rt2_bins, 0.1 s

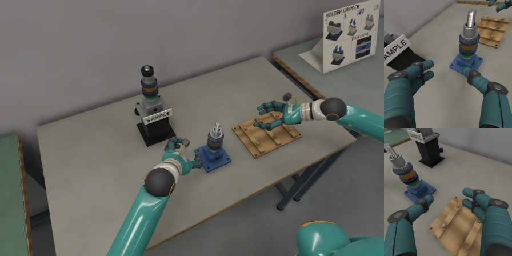R 570 -184 154, 64 54 -55, 64 -77 0, 54, tips 0 -36 145, 12 35 147, -12 35 147. L 558 119 155, 56 -61 -56, -81 -55 -21, 53, tips 0 36 145, 12 -34 146, -12 -35 146. Base. Camera 168 324 824, 54 -30 -78, -46 -89 3

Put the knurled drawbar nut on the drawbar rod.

0 128 128 128 128 128 128 145 128 128 128 128 128 128 128 128 128 133 144 120 127 128 127 146 128 128 128 128 128 128 128 128 128 128 128 128
